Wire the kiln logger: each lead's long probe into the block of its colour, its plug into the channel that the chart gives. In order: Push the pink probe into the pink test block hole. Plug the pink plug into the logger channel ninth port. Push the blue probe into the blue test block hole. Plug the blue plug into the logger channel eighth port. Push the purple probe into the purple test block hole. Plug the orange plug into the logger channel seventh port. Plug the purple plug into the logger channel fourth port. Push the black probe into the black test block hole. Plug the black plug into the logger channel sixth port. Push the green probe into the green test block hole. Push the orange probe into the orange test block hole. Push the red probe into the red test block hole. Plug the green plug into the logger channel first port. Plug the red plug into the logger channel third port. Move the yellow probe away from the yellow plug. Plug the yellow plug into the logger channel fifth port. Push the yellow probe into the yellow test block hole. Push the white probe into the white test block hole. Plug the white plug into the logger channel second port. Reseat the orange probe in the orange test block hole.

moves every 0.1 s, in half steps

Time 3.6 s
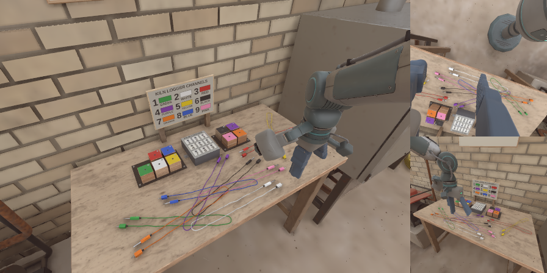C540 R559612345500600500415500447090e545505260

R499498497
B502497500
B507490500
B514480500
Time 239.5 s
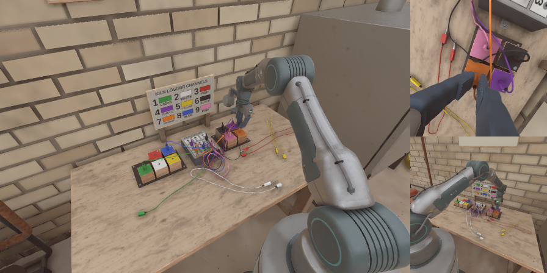C540 R540666473498600503447496585010e554557387

R501502498
R501510498
R500520496
R502528494
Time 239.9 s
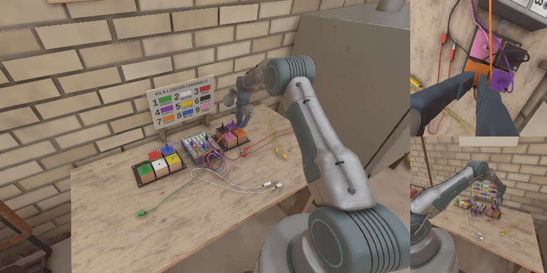C540 R540666473498600504447496585010e554557387

R502536494
R503544492
R503550492
R504556491
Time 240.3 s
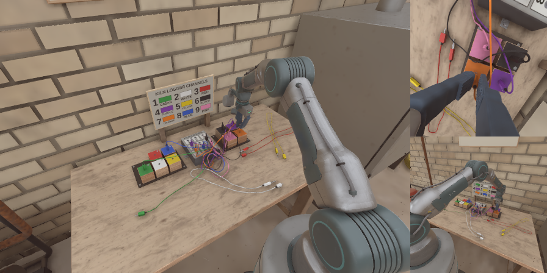C540 R540666473499600505447495585010e553558387

R505562489
R505566489
hold
R503496499500500500500
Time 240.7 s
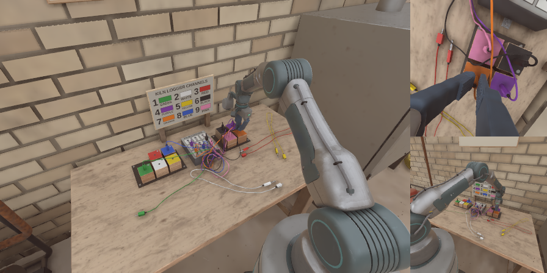C540 R539670472498600504447496585009e553559388

hold
hold
hold
hold
hold
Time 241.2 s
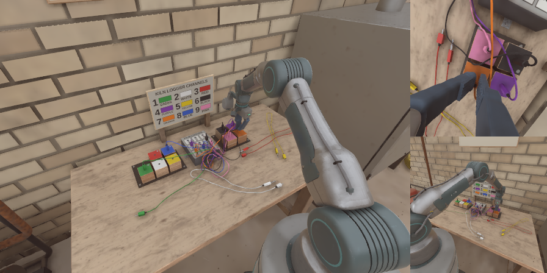C540 R539670473499600504447496585007e553559387

R501496498
R501496496
R499496497
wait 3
R499496497500500500512
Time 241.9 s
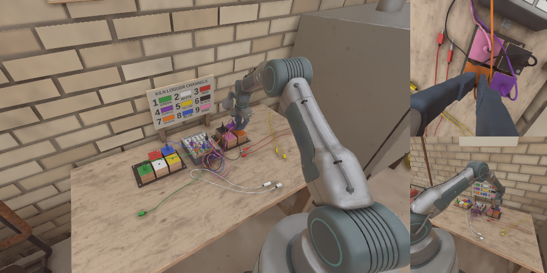C540 R539670473499600504447496585007e553558387

hold
hold
hold
hold
R499490497
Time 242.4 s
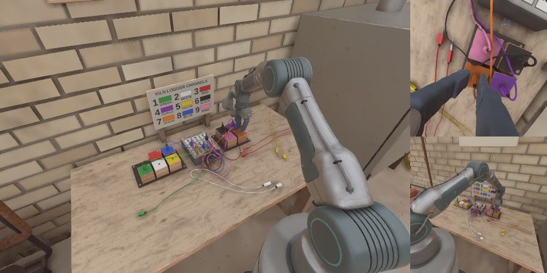C540 R539670473498600504447496585019e553558387

R499482497
R498466499
R498450499
R497430501
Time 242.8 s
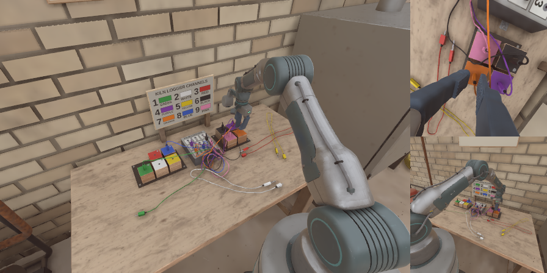C540 R538665472498600504447496585019e553556386

R497410501
R499394502502500501500
R503390495499502504500
R506444480486504517500
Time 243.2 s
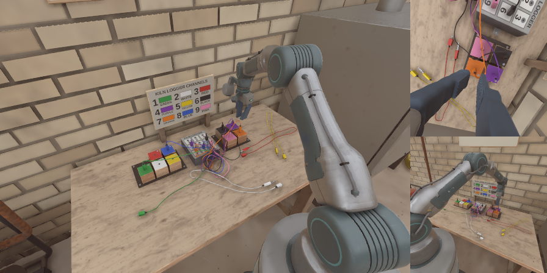C540 R539647472497600503447495585019e554548382

R507498471473504530500
R511534464466504542500
R510542461463504548513
R510546460467504550500
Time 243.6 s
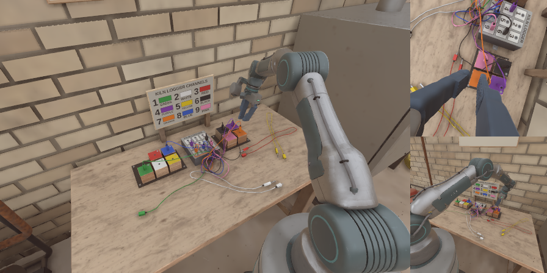C540 R540650466471594483451500587019e563556387

R509550461470502552522
R510552462472502553500
R511552465476502555500
R509552468480504555500
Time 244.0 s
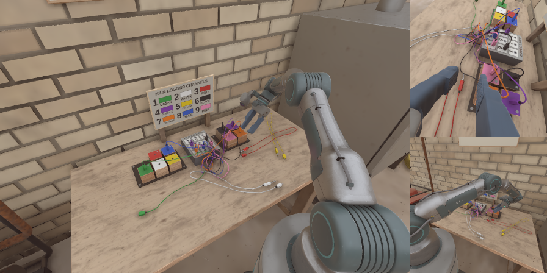C540 R543661459439573467452499588041e575574394

R508552470482504554500
R507548474488504549500
R505544479493504541500
R503536484496504529500
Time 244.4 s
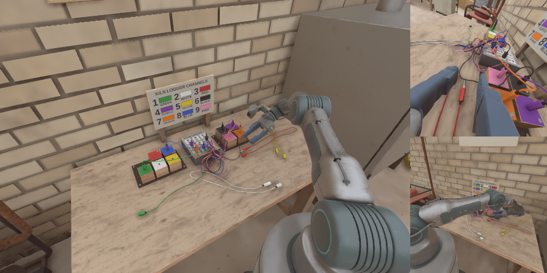C540 R544671455418544464456491589041e584595396

R502534486497502515500
R502522492500500507500
R500512496
hold
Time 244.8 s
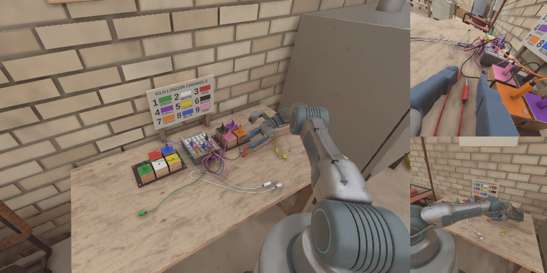C540 R545677454415537464457489590041e585604396

hold
hold
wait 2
R500504494500500500481
R498512490
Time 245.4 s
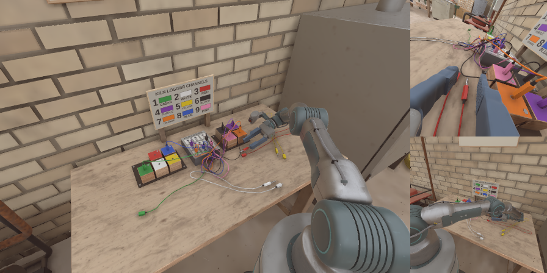C540 R545677454415538464457489590041e585604396

R498524490
R496532491
R497534493
R498526494
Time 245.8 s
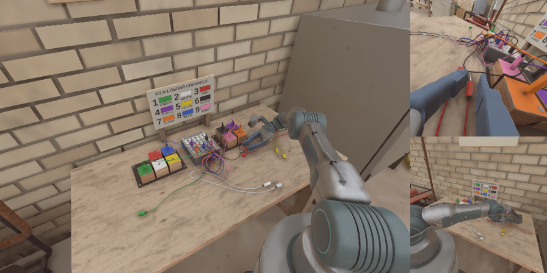C540 R544684452415537464457489590022e585610396

R500516496
R501508497500500500493
R499506496
R499506496
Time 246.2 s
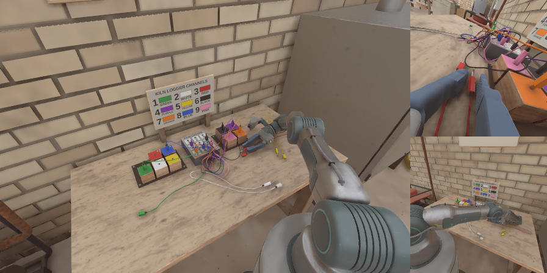C540 R545687452415537463457489590022e585614395

hold
hold
R499502496502500499485
hold
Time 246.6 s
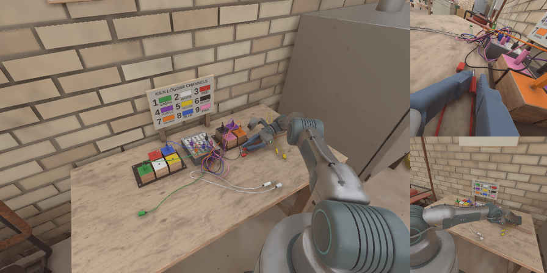C540 R545688452415537463457489590013e585615395

hold
hold
hold
hold
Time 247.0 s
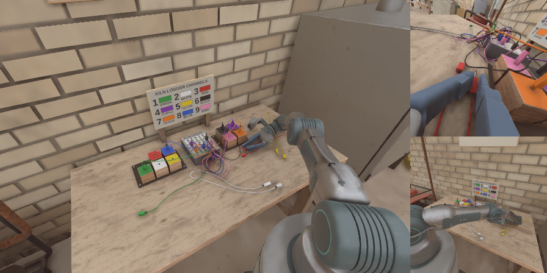C540 R544687452415537463457489590011e585615395

R504500499
R507496502
R511486502
R511470502
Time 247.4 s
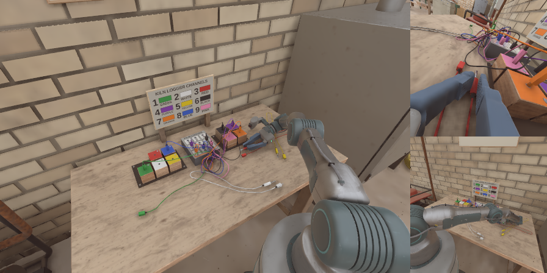C540 R546687453415537463457489590010e586616395

R506446500
R495430493499500498500
R475418486497496493500
R454414478493490483500
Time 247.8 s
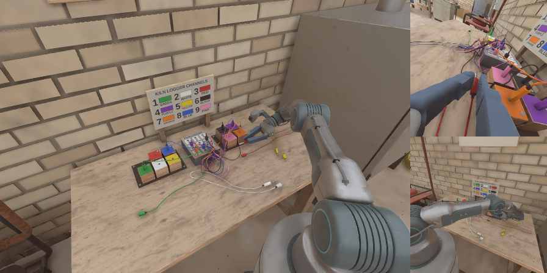C540 R544672453416540462456492589010e585600396

R432420470490482469500
R417432464490478456500
R404444459496474450500
R396450457502474448500
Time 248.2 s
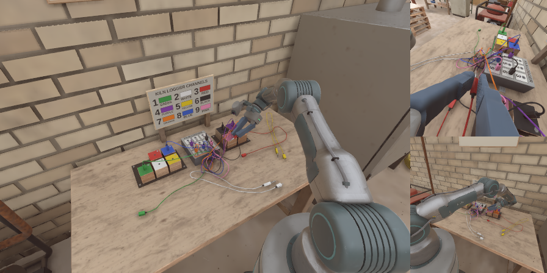C540 R529661447435557450444509583010e569579395

R392458458509474448500
R389464459513476450500
R389470459520476452500
R388474461525476454500
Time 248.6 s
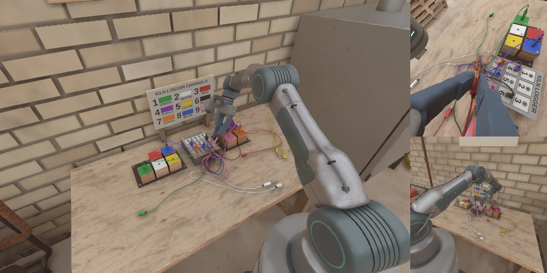C540 R503653438474581448436526573010e546564388

R385478463531476457500
R382482466532478460500
R381484470536480466500
R383488471539480470500
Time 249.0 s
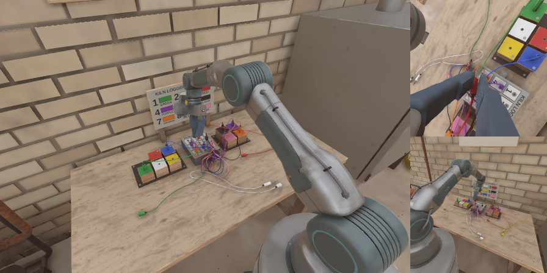C540 R479650432505594467433527569010e523557377

R379492472543480474500
R379498475545482479500
R377502477546482484500
R378506480545482488500
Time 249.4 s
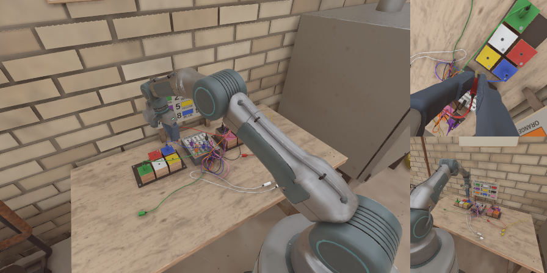C540 R453650427522598499427517566010e505558364

R380512486547484494500
R387518494545486500500
R403526501538490504500
R422532509528494506500
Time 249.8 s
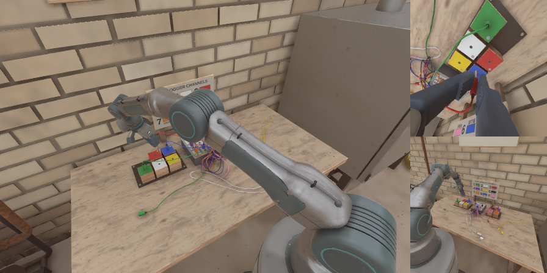C540 R430654426522593529422499562010e491566353

R450532514517496505500
R473526514
R492516509
R501508504
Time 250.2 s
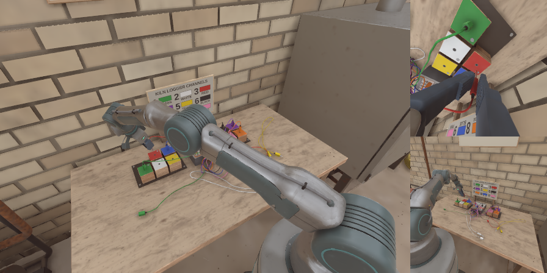C540 R424660429520592534421495561010e487576353

hold
hold
R504498499
hold
hold
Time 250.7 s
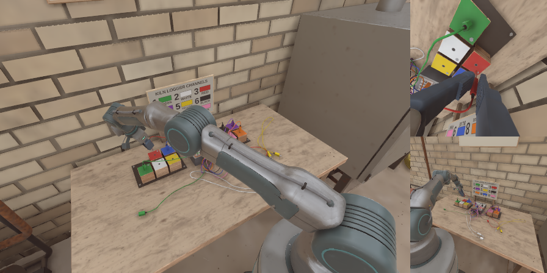C540 R424660429520592534421495561010e487578353

hold
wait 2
R507496499
R510496500
hold
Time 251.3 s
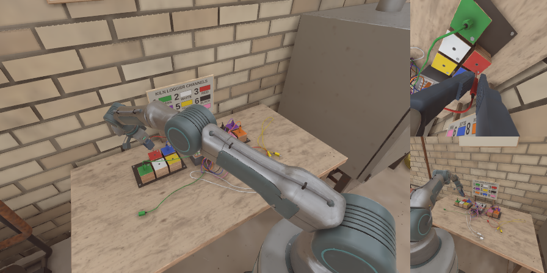C540 R424660429520592534421495561010e487577353

hold
hold
hold
R505506496498500501500
R506516495
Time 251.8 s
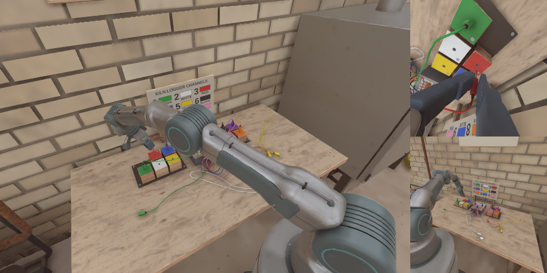C540 R424660429520592533421495561010e487577353

R508522497497500500500
R506522498
R504518499
R503514498
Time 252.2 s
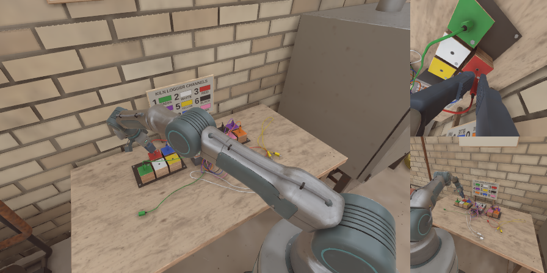C540 R425666429520592532421496561010e487580354

R503512498
R503516498
R504514499
R504514499500500500510
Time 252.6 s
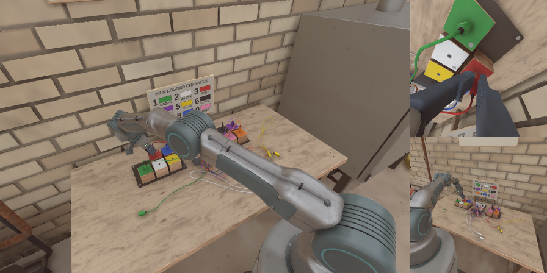C540 R425669429520592532421496561010e486582354

R504506499500500500506
hold
hold
R504496499498500504500
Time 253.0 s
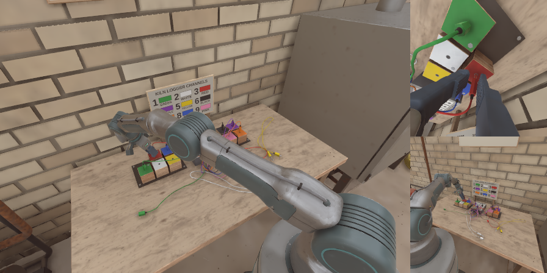C540 R425670429520592532421496561020e486583354

R506490498489500511500
R508484501476498518500
R509480505470498523500
R509480506470498523500
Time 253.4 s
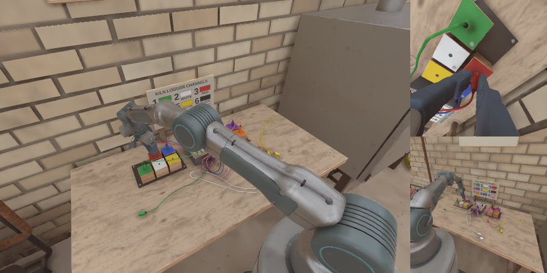C540 R425668430508598517421496561016e490579358

R507478502473498523500
R506480501476498521500
R504486499484500512500
hold
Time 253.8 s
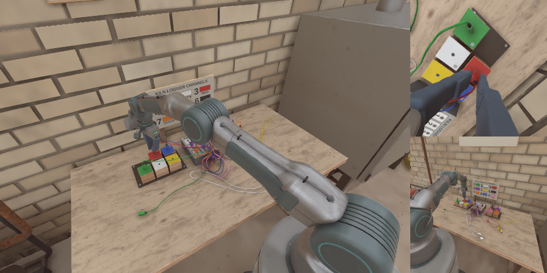C540 R426665431497600503421495561016e495578364

hold
R503496498501500502484
hold
hold
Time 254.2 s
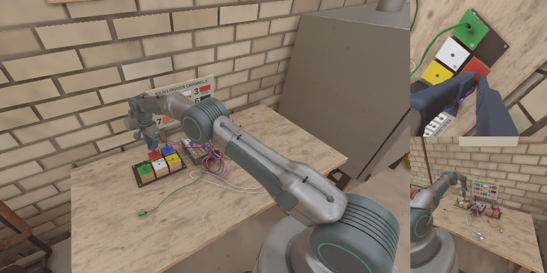C540 R426665431496600504421495561008e495578364

hold
R506500498
R508508497
R509516496499500498500
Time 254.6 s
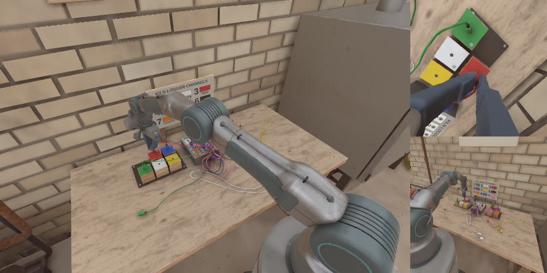C540 R425665431495600504421494561006e495577364

R510524493
R510530493
R511530494
R512532493
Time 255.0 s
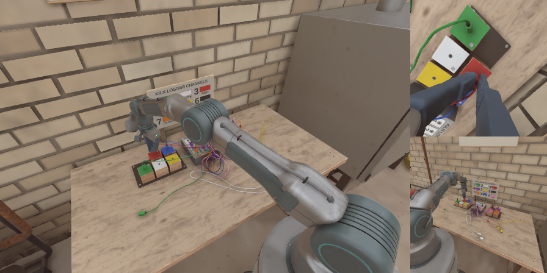C540 R426669430495600504421494561007e495578364

R512530493
R512528493
R512534493
R514540492
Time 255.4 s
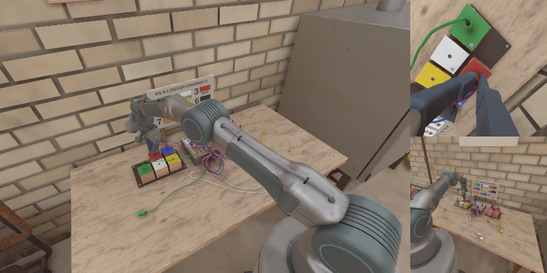C540 R426670430495600505421493561006e495579364

hold
hold
R510522493
R506508495495500496512
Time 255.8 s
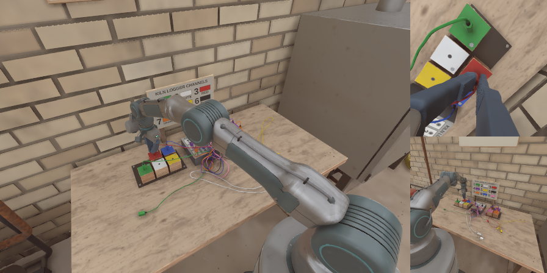C540 R426670430495600505421493561006e495579364

R505504496
hold
R506504495499500498500
R505494496
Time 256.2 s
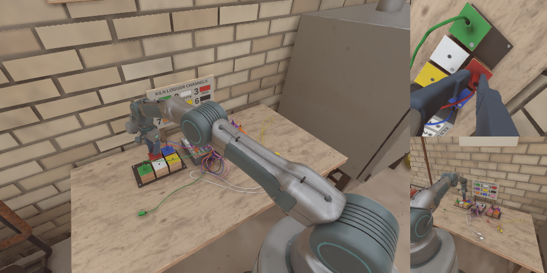C540 R426671430496600503421495561018e495581364

R505486496
R503480498
R502464499
R500444500
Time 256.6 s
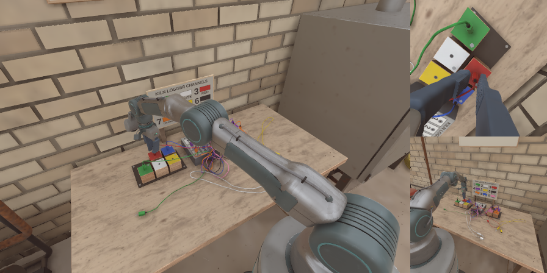C540 R425667430497600503421495561018e495579364

R500420493498500501500
R503410480495498506500
R503424458482492516500
R503448436469486525523
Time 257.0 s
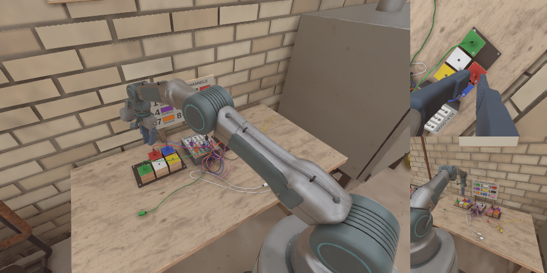C540 R425651426492600498420494560018e498568362

R502476423459486532500
R500490416455488534500
R500500413457490536500
R500504412458494536500
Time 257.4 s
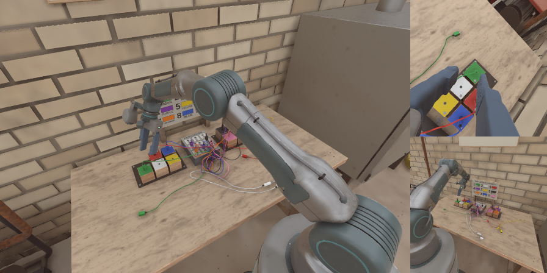C540 R424649408468588466416491554041e504558363

R499510414460500535500
R498514416460504536500
R501518418464508535500
R499522419466512532500
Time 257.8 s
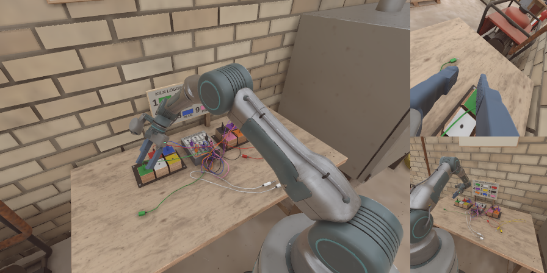C540 R423652393450570449420486559041e508555365

R500524420469516530500
R501530421470520528500
R502534422474524523500
R501540423478526519500
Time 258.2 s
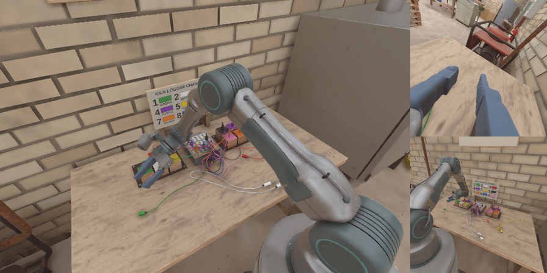C540 R423659375429545446435485574041e508555365

R500546424485526514500
R500552429487526509500
R501554437492524503500
R503556449496520499500
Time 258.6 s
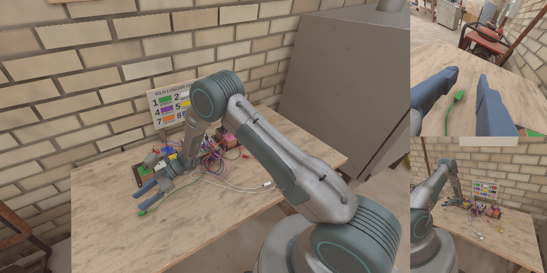C540 R422669362418537456448488585041e503558362

R502548465498512498500
R503538480
R504522492
R503510497
